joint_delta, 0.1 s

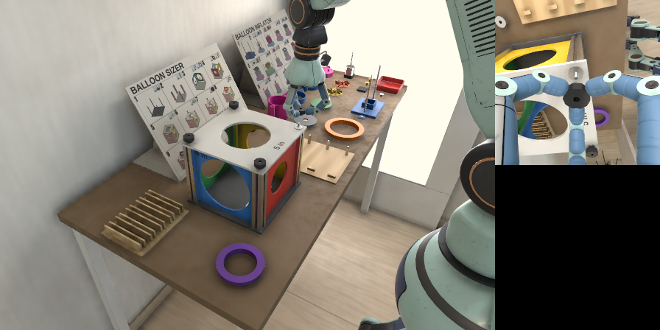R joints 27 18 107 5 48 -170, 404 -207 235, 1 0 -100, -76 65 0, 22, tips 0 -19 132, 16 9 131, -17 9 132. Torso joints 280. Base. Camera 101 562 690, 41 -68 -60, -86 -51 0

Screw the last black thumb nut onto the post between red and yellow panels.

R499505501501494501485t500505497i494497497m508495495 B500500500
